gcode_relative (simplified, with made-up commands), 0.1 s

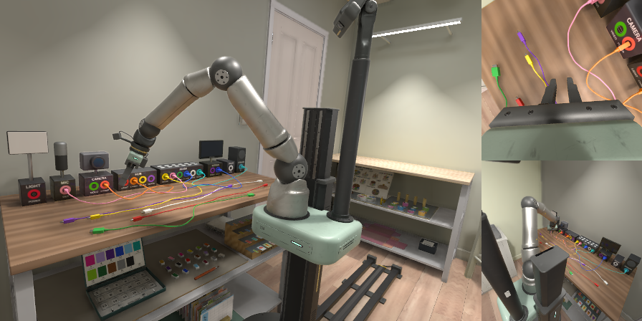R 445 -454 99, 38 -18 -91, -42 -91 0, 21. Base. Camera 783 491 364, -70 -70 -17, -71 70 6

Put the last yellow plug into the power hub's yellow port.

G91 G1 X16.8 Y9.4 Z-3.4 A-0.2 B0.0 C3.7 S20.7
